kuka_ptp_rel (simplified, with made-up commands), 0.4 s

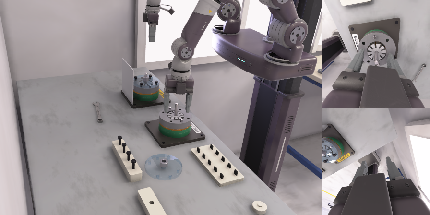R joints 33 16 19 111 0 33 -14, 349 -379 1053, 0 0 -100, -33 -94 0, 56. L joints -7 33 29 90 0 26 78, 462 141 950, 1 0 -100, 95 -32 1, 68. Torso joints 801. Base. Camera 978 1084 1527, -38 -79 -47, -91 41 6

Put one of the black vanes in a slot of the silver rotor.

R: PTP_REL {A1 -0.10, A2 0.10, A3 -0.03, A4 -0.12, A5 -0.05, A6 0.08, A7 0.14}
L: PTP_REL {A1 8.92, A2 -5.36, A3 -1.21, A4 3.15, A5 -0.55, A6 3.80, A7 -1.35}
L: GRIP(34.2)
